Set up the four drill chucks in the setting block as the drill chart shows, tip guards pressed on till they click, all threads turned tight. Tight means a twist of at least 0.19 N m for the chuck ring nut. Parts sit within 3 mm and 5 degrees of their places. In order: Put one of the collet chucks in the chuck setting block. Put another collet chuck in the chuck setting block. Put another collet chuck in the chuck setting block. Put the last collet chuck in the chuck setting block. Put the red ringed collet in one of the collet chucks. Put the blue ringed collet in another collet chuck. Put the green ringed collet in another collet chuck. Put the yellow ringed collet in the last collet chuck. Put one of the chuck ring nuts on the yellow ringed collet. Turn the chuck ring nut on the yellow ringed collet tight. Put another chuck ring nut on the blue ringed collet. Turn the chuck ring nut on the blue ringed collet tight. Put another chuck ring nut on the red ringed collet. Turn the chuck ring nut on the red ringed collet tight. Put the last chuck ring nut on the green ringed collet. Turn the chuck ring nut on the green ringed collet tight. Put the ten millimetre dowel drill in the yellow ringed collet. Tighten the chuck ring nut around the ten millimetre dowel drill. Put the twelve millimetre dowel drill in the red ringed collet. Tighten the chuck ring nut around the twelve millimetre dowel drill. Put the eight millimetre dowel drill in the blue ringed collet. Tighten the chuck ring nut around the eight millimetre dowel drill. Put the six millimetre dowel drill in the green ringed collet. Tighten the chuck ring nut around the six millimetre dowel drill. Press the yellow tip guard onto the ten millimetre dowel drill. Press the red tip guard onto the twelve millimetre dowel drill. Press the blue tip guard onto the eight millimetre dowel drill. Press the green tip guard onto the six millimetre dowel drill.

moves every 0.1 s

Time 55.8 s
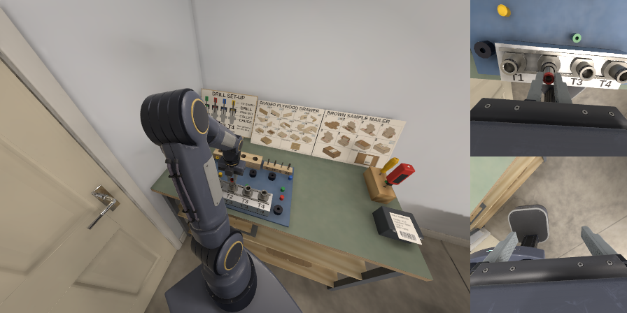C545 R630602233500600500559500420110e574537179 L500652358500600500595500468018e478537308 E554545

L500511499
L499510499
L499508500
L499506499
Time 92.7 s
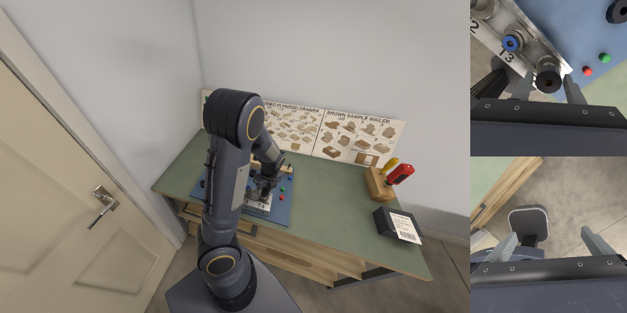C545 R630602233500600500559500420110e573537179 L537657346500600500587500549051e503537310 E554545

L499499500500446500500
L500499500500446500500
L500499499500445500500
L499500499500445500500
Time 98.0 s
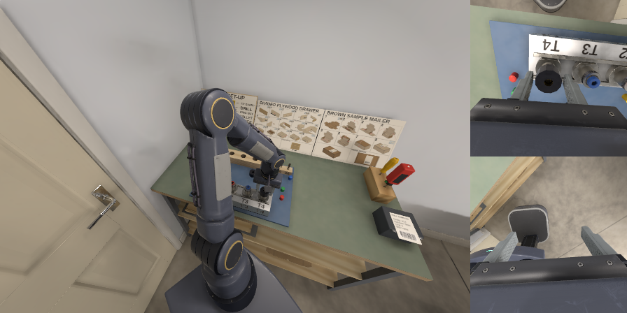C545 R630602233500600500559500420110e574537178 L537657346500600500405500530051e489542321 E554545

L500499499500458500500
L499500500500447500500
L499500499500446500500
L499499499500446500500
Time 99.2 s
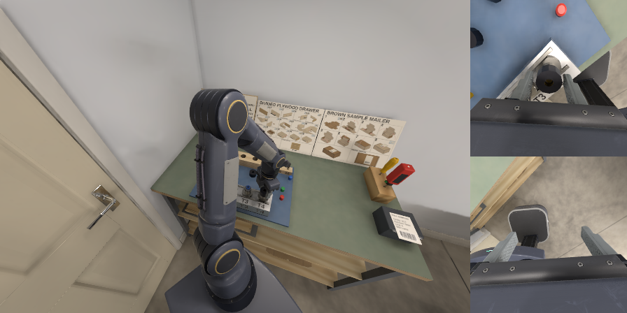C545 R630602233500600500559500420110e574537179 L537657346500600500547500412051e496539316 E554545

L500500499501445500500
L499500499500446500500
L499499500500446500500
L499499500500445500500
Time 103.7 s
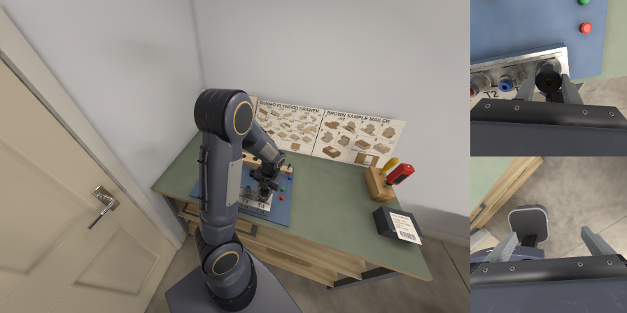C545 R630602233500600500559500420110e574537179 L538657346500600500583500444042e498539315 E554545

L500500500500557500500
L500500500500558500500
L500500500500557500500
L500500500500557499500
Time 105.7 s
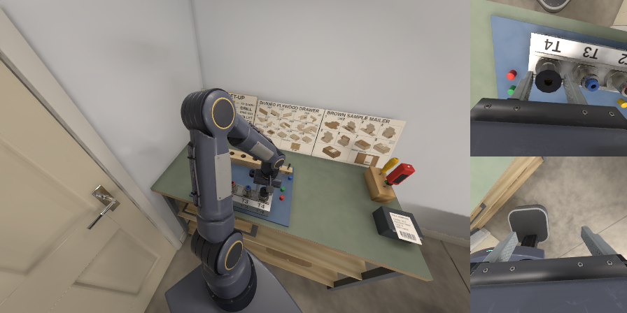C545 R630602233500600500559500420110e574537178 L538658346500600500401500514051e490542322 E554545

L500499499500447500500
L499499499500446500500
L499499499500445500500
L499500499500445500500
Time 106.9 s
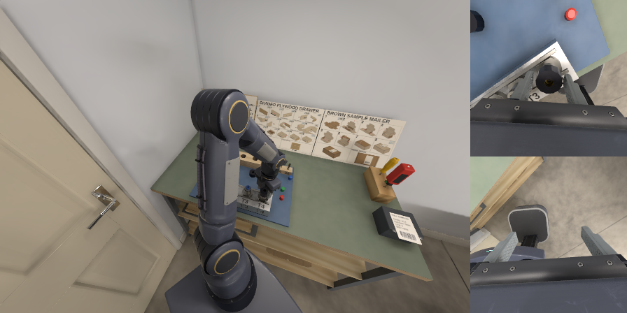C545 R630602233500600500559500420110e574537178 L537658346500600500561500421051e497539316 E554545

L500499499500446500500
L500499500500445500500
L499500500500446500500
L499499500500446500500
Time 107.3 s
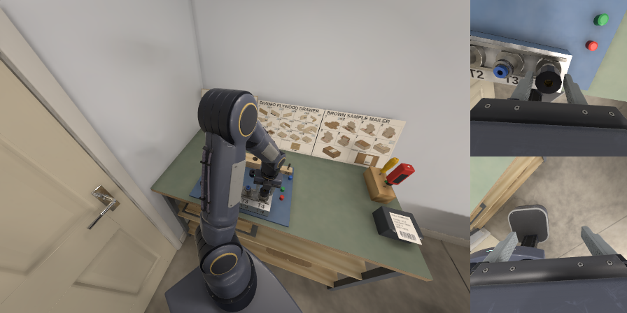C545 R630602233500600500559500420110e574537179 L537658346500600500599500489051e500538313 E554545

L499500499500446500500
L499499499500446499500
L499499499500446499500
L499499499500445500500
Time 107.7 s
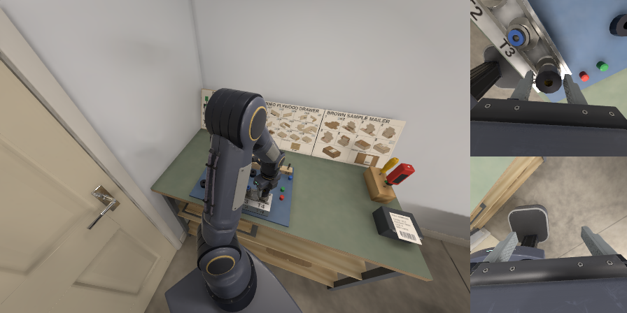C545 R630602233500600500559500420110e574537179 L537657346500600500584500554051e504538310 E554545

L500500500500446500500
L500500500500445500500
L499500499500446500500
L499499499500446500500
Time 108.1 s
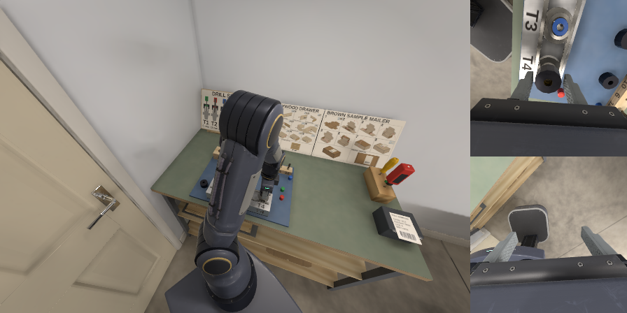C545 R630602233500600500559500420110e573537179 L538658346500600500520500598051e510537306 E554545

L499499499500446500500
L499500500500448500500
L499500500500456500500
L499499500501467500460
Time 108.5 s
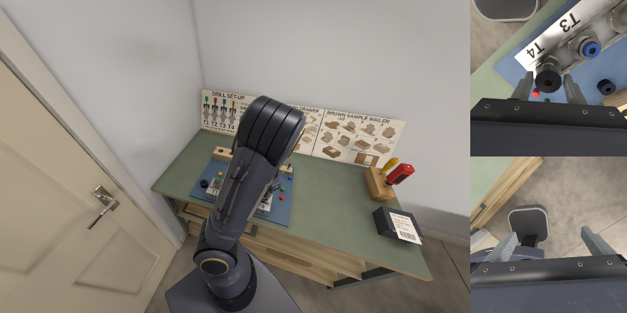C545 R630602233500600500559500420110e573537179 L537658346500600500445500584051e518538301 E554545

L499499499500481500460
L499500499500492500460
L499500500500497500460
L499500500500499500490
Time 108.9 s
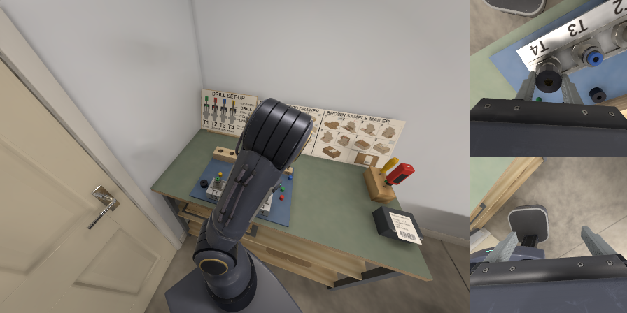C545 R630602233500600500559500420110e573537179 L537657346500600500435500576042e520538300 E554545

L499500500500500500490
L499500500500501500490
hold
hold
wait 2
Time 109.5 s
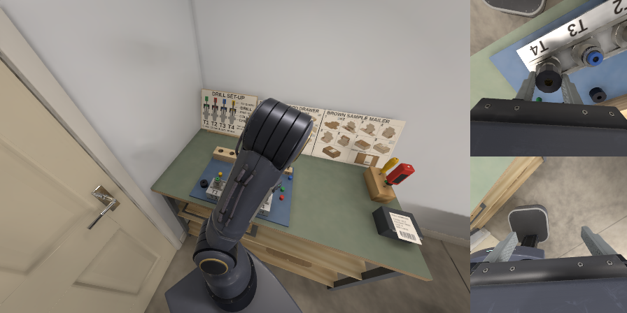C545 R630602233500600500559500420110e573537179 L537657346500600500435500576042e520538300 E554545

L499500500500523500500
L499500500500546500500
L499500500500557500500
L499500500500556500500
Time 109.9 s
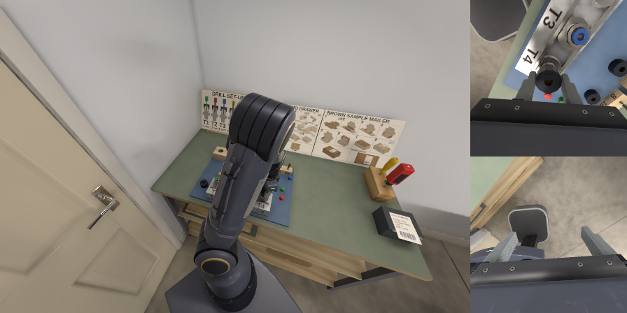C545 R630602233500600500559500420110e574537179 L538658346500600500492500600042e515538303 E554545

L499500500500556499500
L499500500500557499500
L499500500500557500500
L499500500500558500500
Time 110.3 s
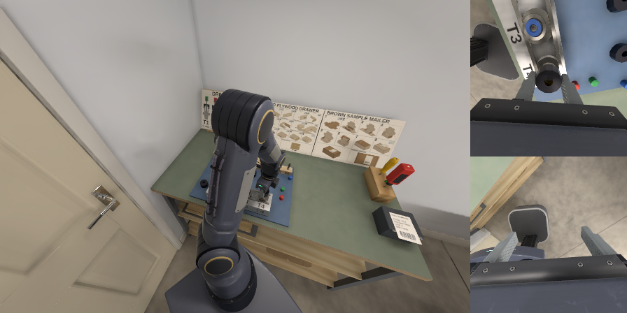C545 R630602233500600500559500420110e574537179 L538658346500600500568500573042e507537309 E554545

L499500500500556500500
L499500500500557500500
L499500500500557500500
L499500500500558500500
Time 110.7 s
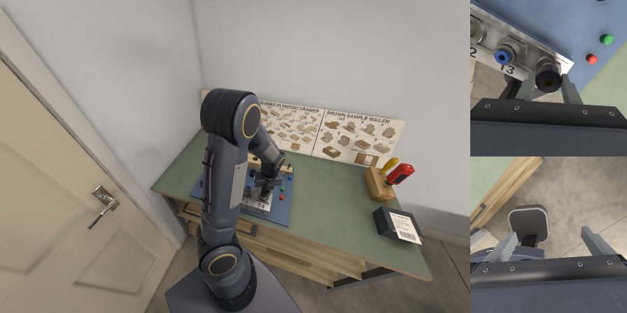C545 R630602233500600500559500420110e574537179 L538658346500600500600500500042e502538312 E554545

L499500500500557500500
L499500500500556500500
L500500500500556500500
L500500500500558500500
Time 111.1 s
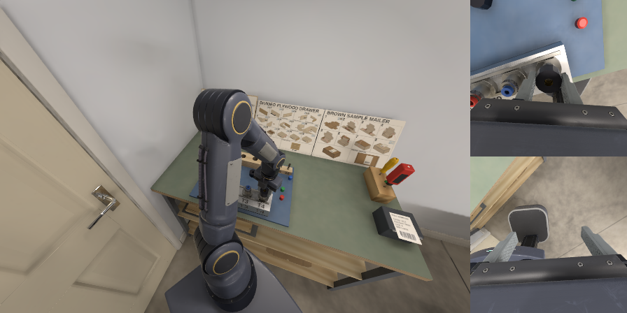C545 R630602233500600500559500420110e574537179 L538658346500600500568500427042e498539315 E554545

L500500500500556500500
L500500500500558500500
L500500500500557500500
L500500500500558500500
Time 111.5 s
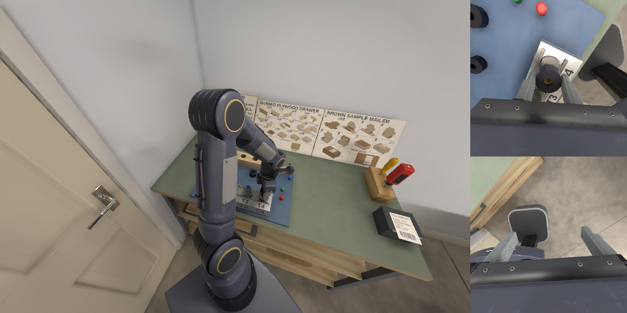C545 R630602233500600500559500420110e574537179 L538658346500600500503500400042e495540318 E554545

L500500500500558500500
L500500500501556500500
L500500500501556499500
L500500500500557499500
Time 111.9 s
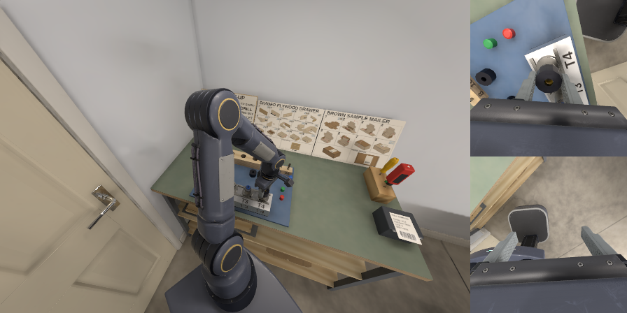C545 R630602233500600500559500420110e574537179 L538658346500600500422500438042e492541320 E554545

L500500500500558500500
L500500500500557500500
L499500500500557500500
L499500500500553500500
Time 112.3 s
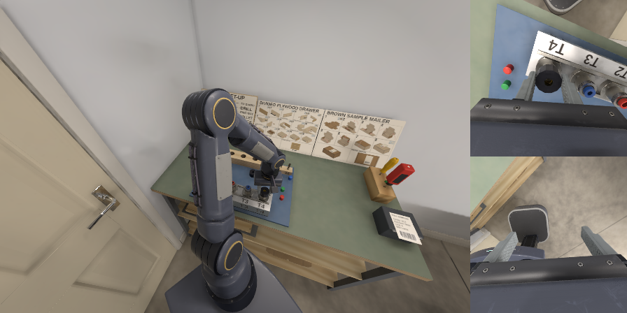C545 R630602233500600500559500420110e574537179 L538658346500600500400500505042e490542322 E554545

L499500500501535500500
hold
L499500500500502500500
hold
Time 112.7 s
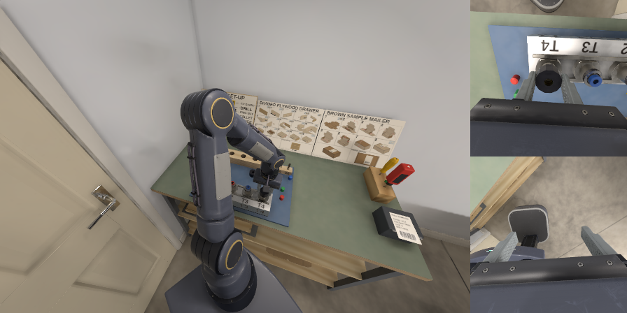C545 R630602233500600500559500420110e574537179 L538658346500600500407500536042e489542322 E554545

hold
L499500500500499500510
hold
hold
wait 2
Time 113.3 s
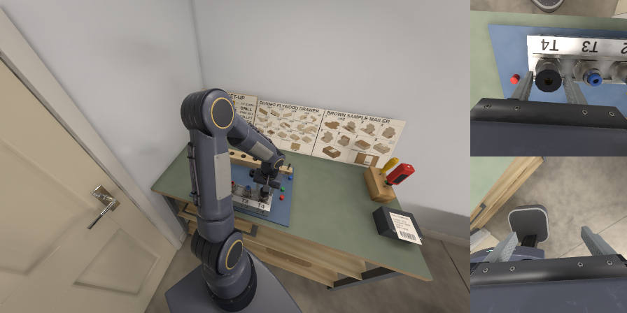C545 R630602233500600500559500420110e574537179 L538658347500600500407500536052e489542322 E554545

hold
L499497498
L499485498
L500472500500497500500
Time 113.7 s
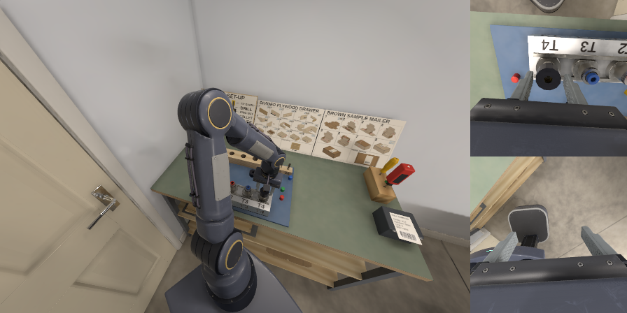C545 R630602233500600500559500420110e573537178 L537654346500600500406500535052e488542321 E554545

L503466507501483500500
L507471514500466500504
L509485519500455500500
L509499521500451500500
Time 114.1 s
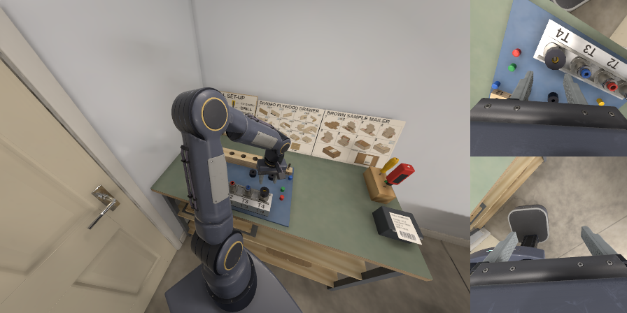C545 R630602233500600500559500420110e574537179 L540645352500600500400500494052e487540318 E554545

L510507522500449500500
L510509522500449500500
L510510521500449500500
L509510521500448500500
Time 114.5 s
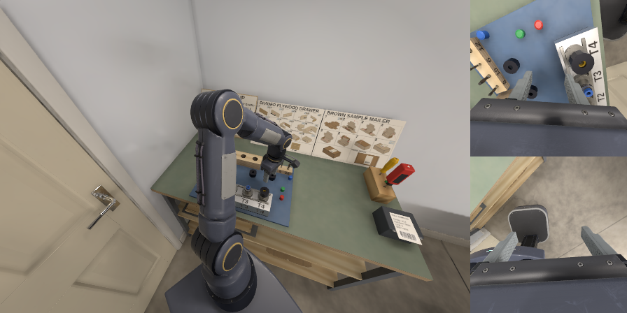C545 R630602233500600500559500420110e574537178 L545649362500600500438499422056e494543323 E554545

L510510522501448500500
L510509522501448500500
L510510522500448499500
L510510522500448499500
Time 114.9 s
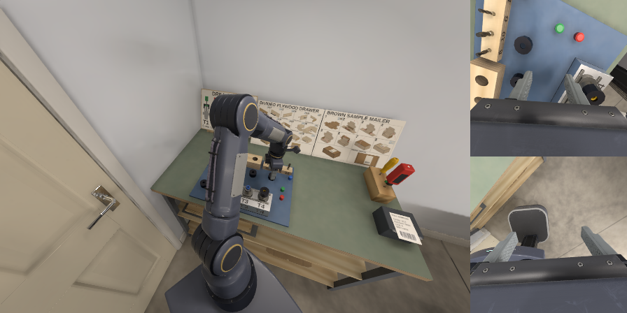C545 R630602233500600500559500420110e573537178 L549653372500600500508500400056e503547328 E554545

L510510522501448500500
L510510521501448500500
L510512522500448500500
L509515522500449500500
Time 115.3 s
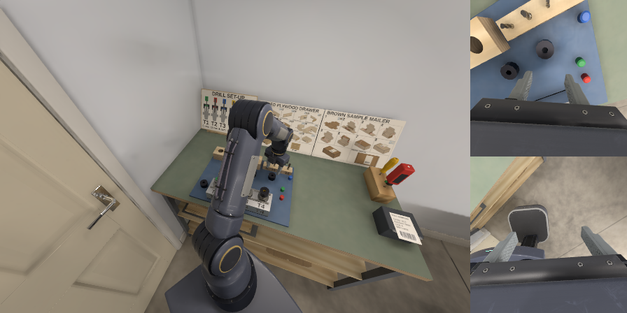C545 R630602233500600500559500420110e573537178 L554658381500600500574500432056e513552331 E554545

L509523520500454500500
L507530515501461500500e528523510
L504529509501476500500e521519508
L501521503501490499500e512513506
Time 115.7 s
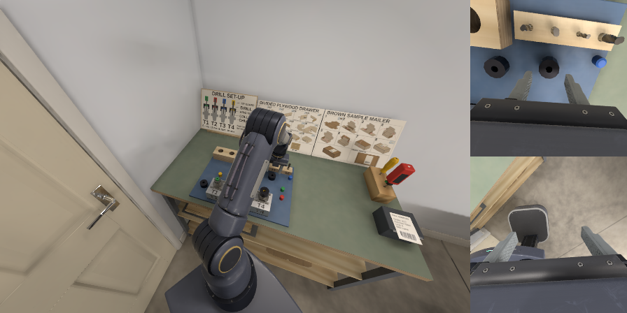C545 R629602233500600500559500420110e573537178 L557670387500600500596500473056e523560335 E554545

L499512501
L499506499
hold
hold
hold
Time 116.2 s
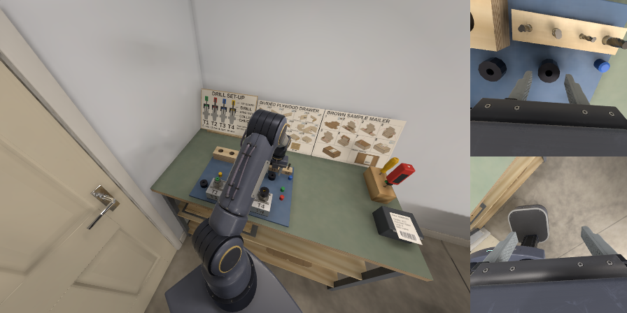C545 R629602233500600500559500420110e573536178 L557672387500600500596500473056e525562336 E554545

L499505499
L500512499
L500518499500501500500
L500519499500501500460
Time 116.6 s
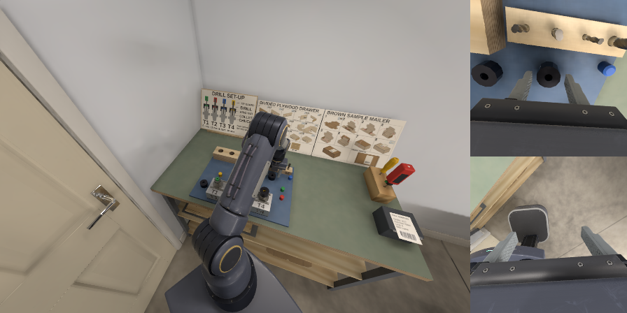C545 R629602233500600500559500420110e573536178 L557678387500600500596500472056e526564338 E554545

L499515499500500500460
L499508499500500500460
L499503499
hold
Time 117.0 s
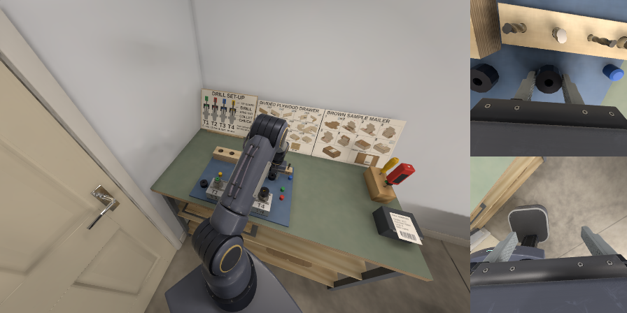C545 R629602233500600500559500420110e573536178 L557681386500600500596500472044e527567339 E554545

L500499499500500500460
L500499500500500500490
L500499500500500500490
L499499499500500500490
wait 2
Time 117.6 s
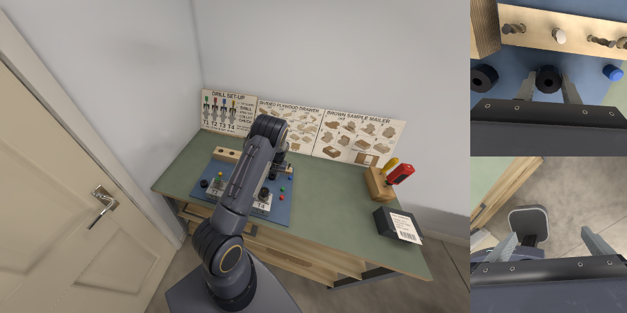C545 R629602233500600500559500420110e573536178 L557681387500600500596500472041e527567339 E554545

hold
L498485498500498500500
L496471496500493500500
L490462491500478500500
